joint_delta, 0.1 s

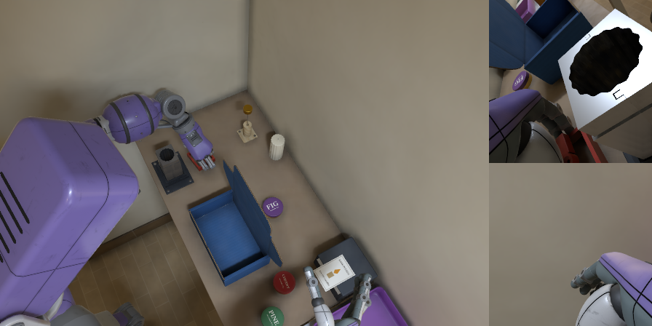R joints 8 23 29 139 -134 52 -79, 452 -287 385, 73 68 9, 67 -68 -30, 96, tips 15 -12 123, 21 106 124, 4 106 125, -13 107 122. L joints 60 34 -43 57 82 -70 -98, 538 243 23, 22 10 -97, 8 99 12, 60, tips 15 -7 124, 23 -82 125, 6 -81 125, -10 -40 61. Torso joints 488. Base. Camera 196 -296 1177, 33 33 -89, 73 -68 1

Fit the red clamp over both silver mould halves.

L502515503535499488526485t503459491i498522496m500521494r500500498 B500500500
